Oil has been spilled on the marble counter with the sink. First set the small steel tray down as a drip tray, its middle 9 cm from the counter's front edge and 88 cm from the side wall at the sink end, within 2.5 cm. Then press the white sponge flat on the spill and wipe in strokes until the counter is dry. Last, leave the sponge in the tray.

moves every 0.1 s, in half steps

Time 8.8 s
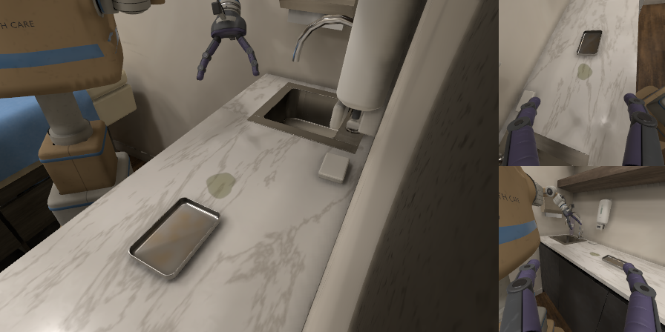C540 R345567374596507526526492404126t500426646i500574647e236575393 L485568425500573432404519520126t500575646i500426647e463524522

R499498501 L499498501
E510498
E534493
E563487
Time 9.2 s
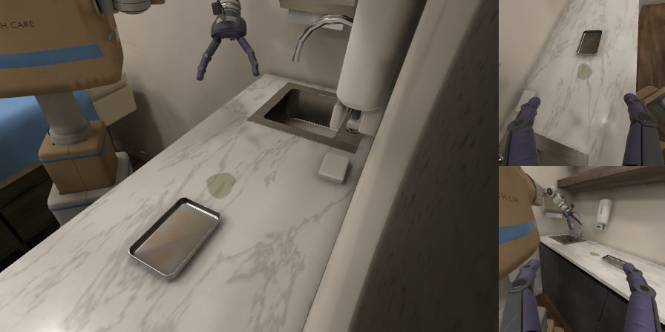C540 R345567374596507526526493404126t500426646i500574647e236575393 L485568424500573432404518520126t500575646i500426647e463524522

E582484
E579484
E556489
hold
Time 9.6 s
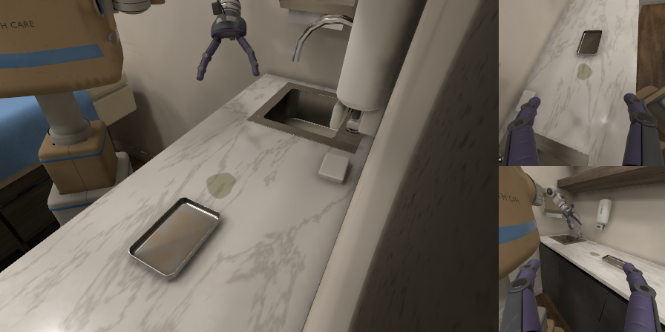C540 R345567374596507526526492404126t500426646i500574647e236575393 L485568425500573432404518520126t500575646i500426647e463524522

hold
hold
hold
hold
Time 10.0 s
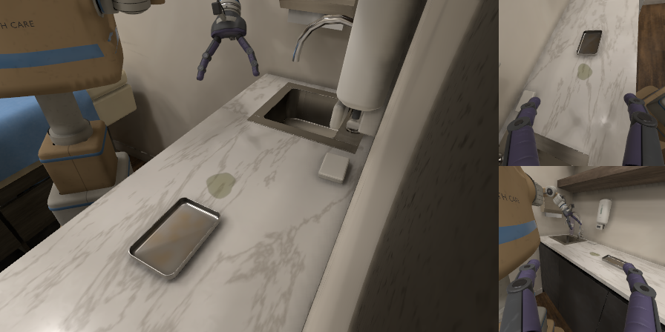C540 R345567374596507526526493404126t500426646i500574647e236575393 L485568425500573432404518520126t500575646i500426647e463524522

hold
hold
L497496499499502498500
L497498492499508496500
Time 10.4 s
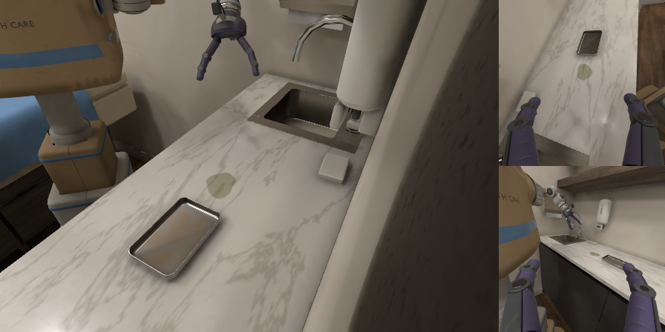C540 R345567374596507526526492404126t500426646i500574647e236575393 L485568424500573432404519521126t500575646i500426647e463524522

L498504482498516494500
L498508471497526491500e531510479
L498512458495536485500e541516466
L496514448493542481500e548518455
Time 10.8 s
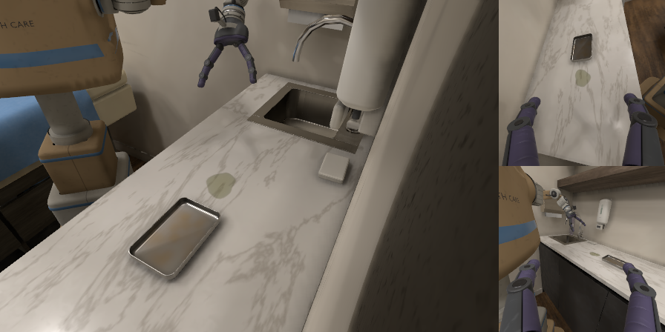C540 R345567374596507526526492404126t500426646i500574647e236575393 L485571417491571431413528541126t500575646i500426647e469526517

L493518439492550477500e555518446
L490524431491558474500e556512431
L485530422489564468500e559512422
L479534418487568464500e557514410
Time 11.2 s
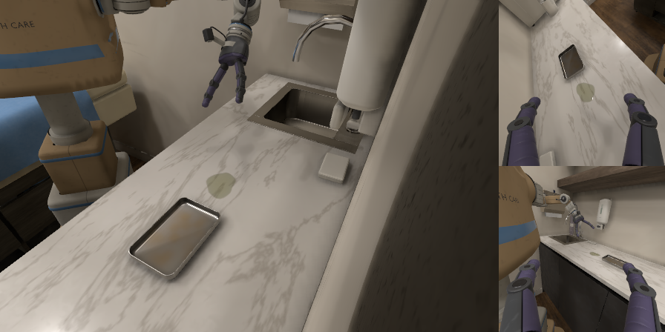C540 R345567374596507526526493404126t500426646i500574647e236575393 L482577401475570433446547570126t500575646i500426647e481529503

L476538415485574459500e553508398
L472542415484576455500e544502391
L467544414483580451500
L465546415481584447500
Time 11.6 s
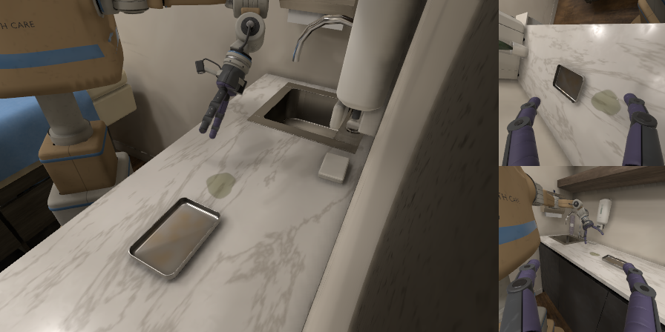C540 R345567374596507526526493404126t500426646i500574647e236575393 L476587382462574444510563577126t500575646i500426647e491530479

L466546421481584447500e514490378
L469544426481584445500e504478380
L475538430481584445500e491472380
L479534435481582445500e481474388
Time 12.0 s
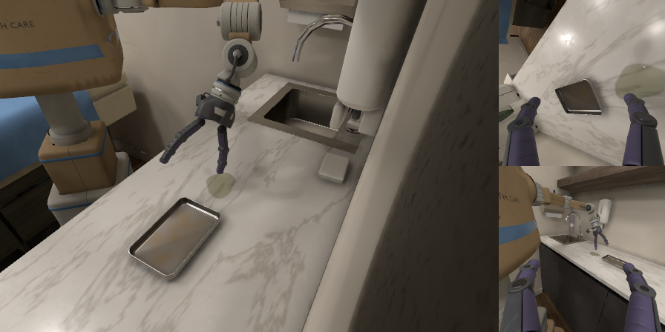C540 R345567374596507526526493404126t500426646i500574647e236575393 L471596368460581456567558546126t500575646i500426647e492527453

L483528440483578447500
L489520445484576448500
L495512451485570452500
L498506454486564456500
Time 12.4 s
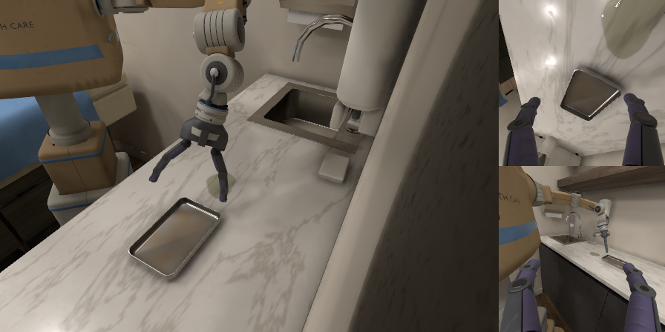C540 R345567374596507526526493404126t500426646i500574647e236575393 L469602355471590467596526487126t500575646i500426647e486522433

L500500460490554461500
L501496466492546467500e464476445
L501494474494538472500
L502494482495526480500
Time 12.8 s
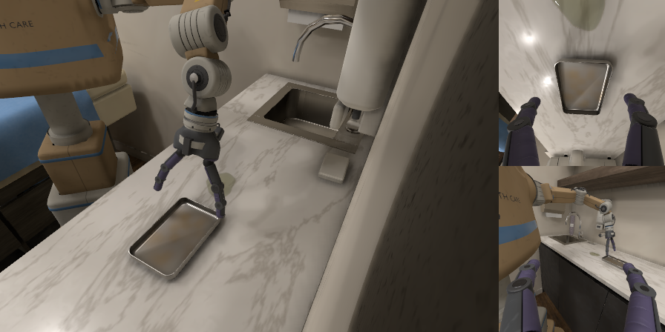C540 R345567374596507526526492404126t500426646i500574647e236575393 L469602348481593470591505458126t500575646i500426647e479517422

L501496491498514488500
hold
L498496501
hold
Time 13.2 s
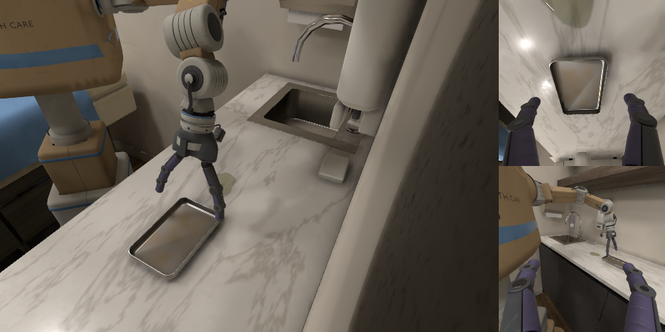C540 R345567374596507526526493404126t500426646i500574647e236575394 L470602346484594470588500452126t500575646i500426647e477517421

hold
hold
hold
L499496504
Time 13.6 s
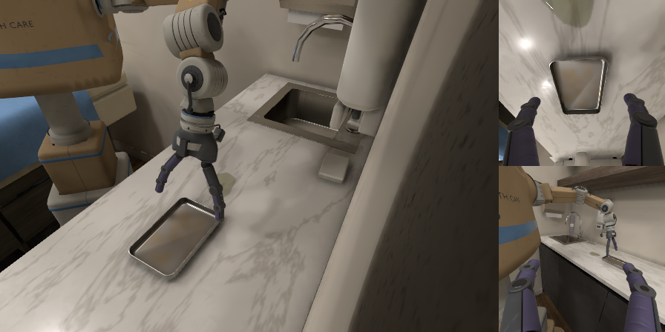C540 R345567374596507526526493404126t500426646i500574647e236575393 L470602346484594470588500453126t500575646i500426647e477517421

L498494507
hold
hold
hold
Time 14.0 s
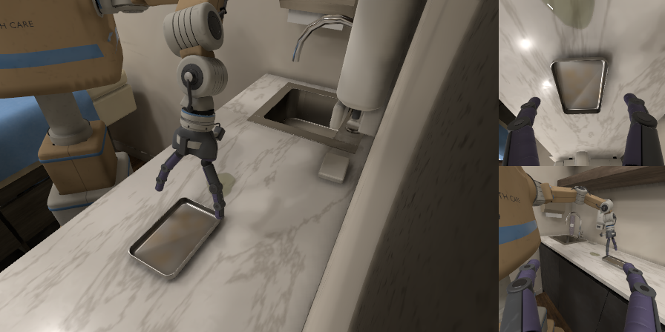C540 R345567374596507526526492404126t500426646i500574647e236575393 L470601347484594470588500453126t500575646i500426647e477516421

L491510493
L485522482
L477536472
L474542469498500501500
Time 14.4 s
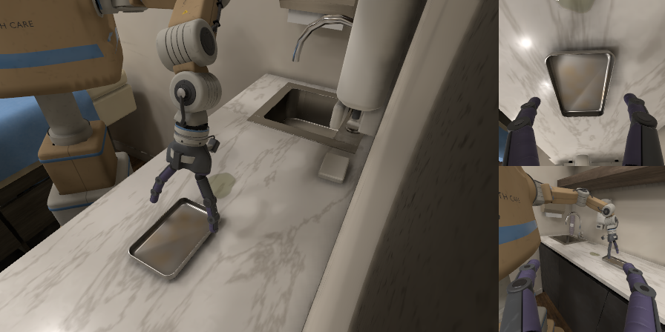C540 R345567374596507526526493404126t500426646i500574647e236575393 L467606343484594470588500453126t500575646i500426647e475520417

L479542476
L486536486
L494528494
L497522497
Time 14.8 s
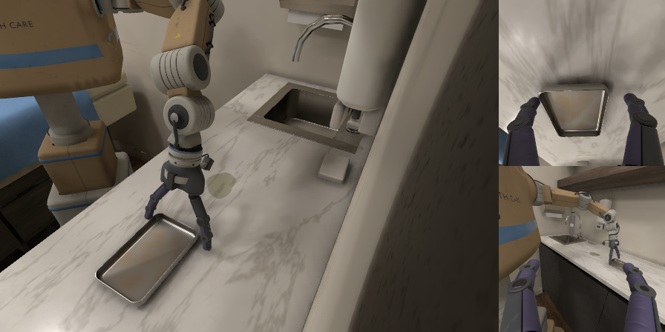C540 R345567374596507526526493404126t500426646i500574647e236575394 L464615339483594470588501452126t500575646i500425646e471526412

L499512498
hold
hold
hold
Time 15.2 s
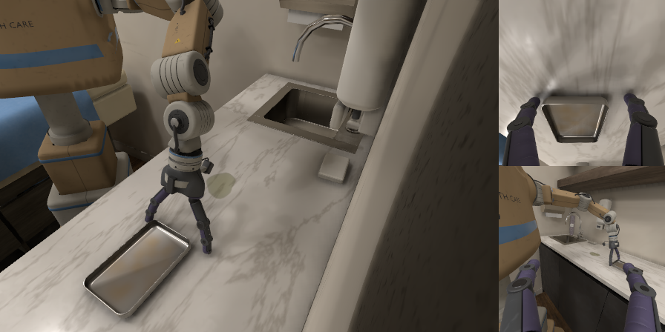C540 R344567374596507526526493404126t500426646i500574647e236575394 L464616338483594470588500452126t500575646i500425646e470527411

hold
L499478503
L496460499
L483458483500504500500
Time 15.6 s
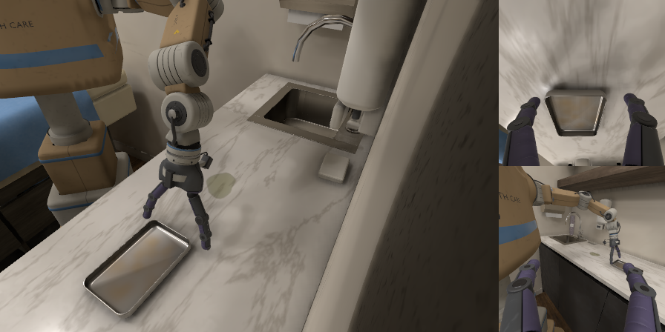C540 R345567374596507526526492404126t500426646i500574647e236575394 L463612338483594470588500452126t500575646i500426646e471525412

L467468461500506500500
L453486445500506500500
L449504440500506500500
L455518450499506498500
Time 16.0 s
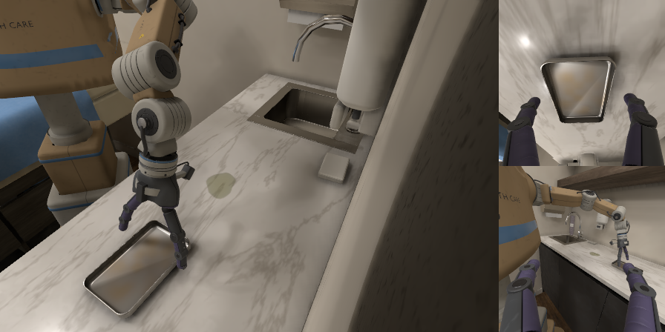C540 R345567374596507526526493404126t500426646i500574647e236575393 L455610327482594471586501449126t500575646i500426646e458526402

L466524465499504498500
L483526481
L493524492
L497514499
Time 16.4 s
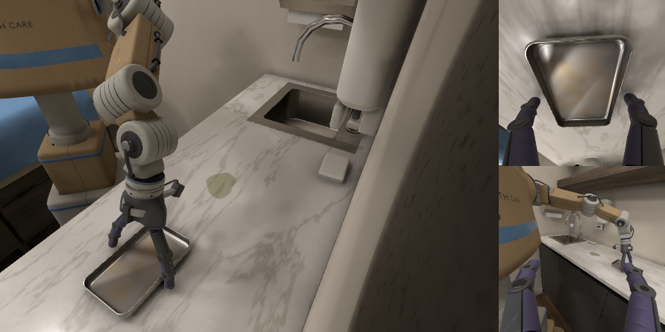C540 R344567374596507526526493404126t500426646i500574647e236575394 L450616321482594472585500447126t500575646i500426646e447534396

hold
hold
hold
hold
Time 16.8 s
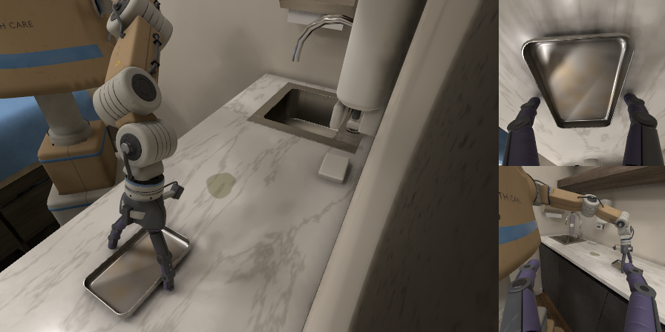C540 R344567374596507526526493404126t500426646i500574647e236575394 L450616321482594471585500447126t500575646i500426646e447534396

hold
L501496508
L501496510
hold
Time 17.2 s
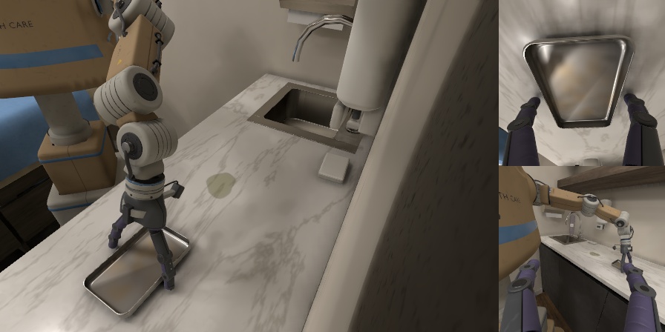C540 R344567374596507526526493404126t500426646i500574647e236575394 L450616321482594471585500447126t500575646i500426646e448534396

hold
hold
Lt500488500i500512500
hold
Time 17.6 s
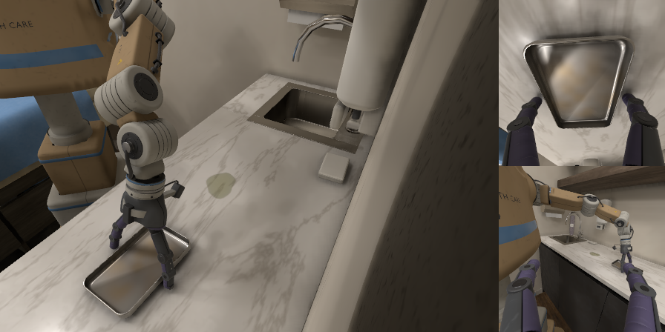C540 R344567374596507526526493404126t500426646i500574647e236575394 L450616321482594471585500447126t500572646i500428647e448534396

Lt500489500i500511500
Lt500493499i500509499
Lt500500501i500504500
Li500508501
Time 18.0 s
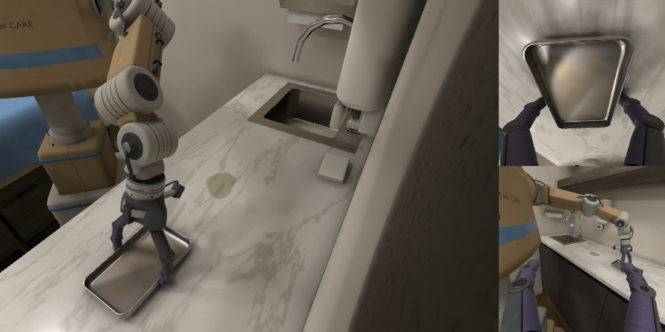C540 R344567374596507526526493404126t500426646i500574647e236575394 L450616321482594471585500447107t500562646i500439646e448534396

Lt500487503i500525502
Lt500473503i500542499
L500488506t500468502i500545497
L500472506t500467500i500547494
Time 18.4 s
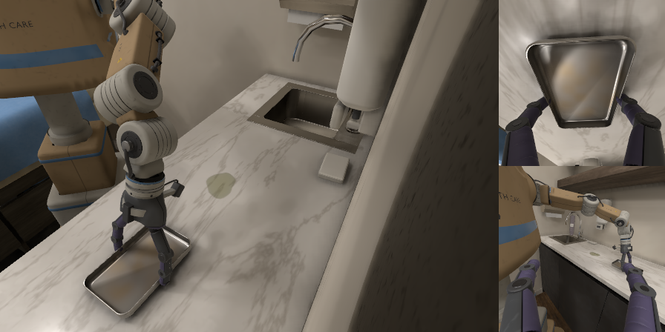C540 R344567374596507526526493404126t500426646i500574647e236575394 L450615321482594471585500447103t500563647i500442647e448533396

L495456515t500466499
L483446536i500548494
L469454558501498502500
L460474578501496502500e571460551
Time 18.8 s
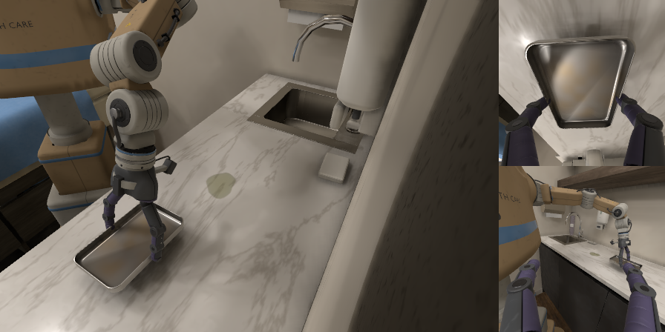C540 R344567374596507526526492404126t500426646i500574647e236575394 L446606329482594470586500448103t500562647i500442647e459523402

L453490589e562476550
L448496593501498502500e550482546
L449502588501496502500e535494534
R499498503 L454514580
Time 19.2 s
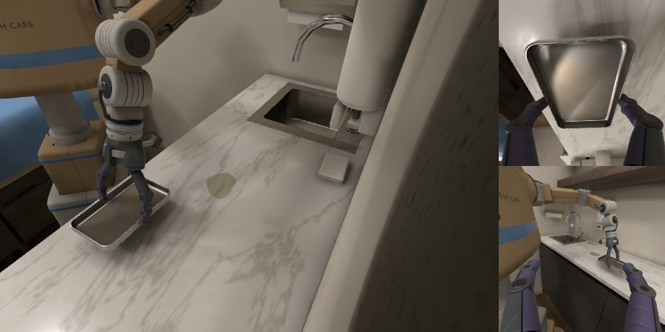C540 R344567374596507526526492404126t500426646i500574647e236575393 L435606347484594469587499451103t500562647i500442647e471519413

L468522558503498501500
L482532534
L494526513
L499512504
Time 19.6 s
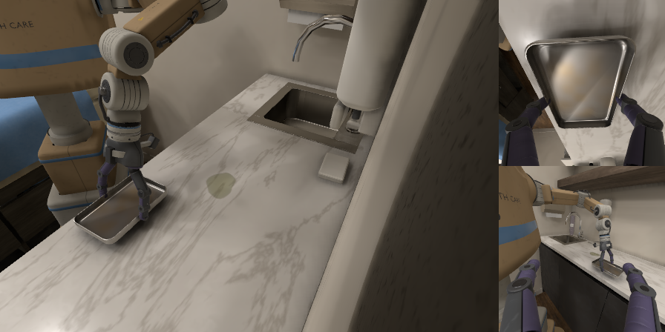C540 R344567374596507526526493404126t500426646i500574647e236575393 L432612353483594470587500451103t500562647i500442647e473522414

hold
hold
hold
hold
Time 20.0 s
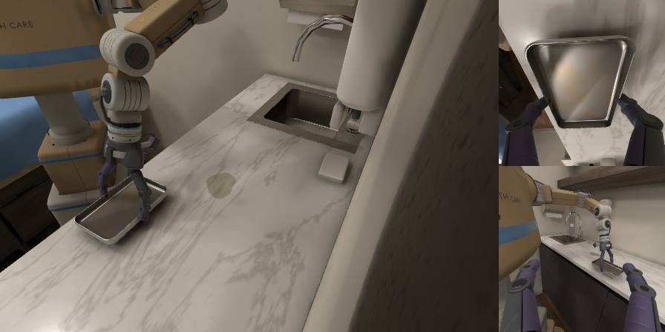C540 R344567374596507526526492404126t500426646i500574647e236575394 L432612353483594470587500451103t500562647i500442647e473523414

hold
L499498498
hold
hold
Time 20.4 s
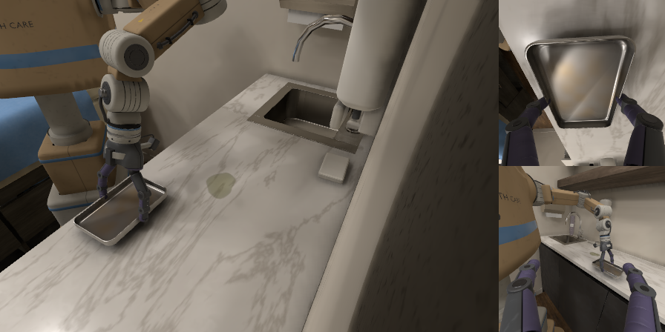C540 R344567374596507526526493404126t500426646i500574647e236575394 L432613353483594470587500451103t500562647i500442647e473523414

L499496503
hold
hold
L501502502
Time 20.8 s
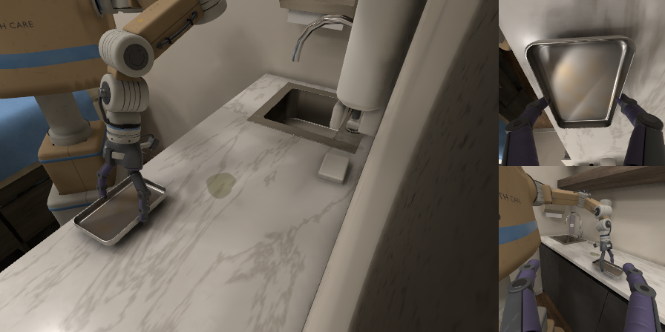C540 R344567374596507526526493404126t500426646i500574647e236575394 L432613353483594470587500451103t500562647i500442647e473523414

L501510502
L501516502
L501514502
L501508502
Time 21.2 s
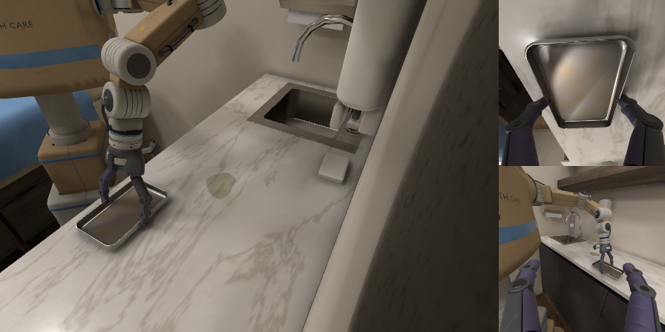C540 R344567374596507526526493404126t500426646i500574647e236575394 L432616352483594470587500451103t500562647i500442647e472525413

hold
L499498504
hold
Lt500472500i500542496
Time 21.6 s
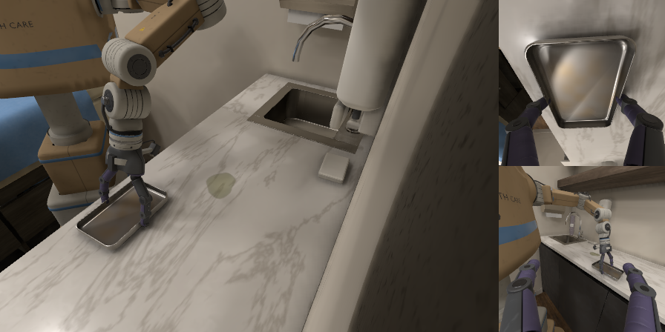C540 R344567374596507526526493404126t500426646i500574647e236575394 L432616353483594470587500451103t500562647i500442647e472525413

Lt500488501i500518501
Lt500501500i500499500
Lt500502500i500497500
L501498502t500504500i500496500
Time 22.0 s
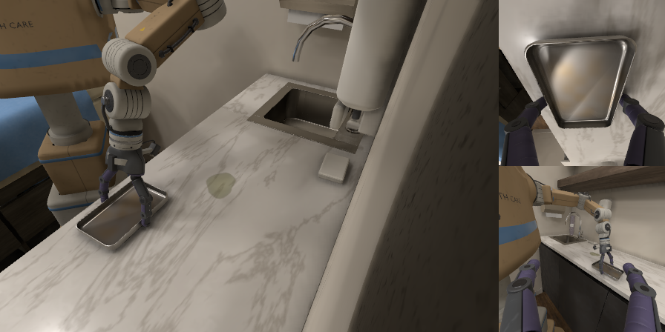C540 R344567374596507526526493404126t500426646i500574647e236575394 L432616353483594470587500451109t500565646i500439647e472525413

Lt500508500i500490500
Lt500507500i500490500
Lt500503500i500494500
hold
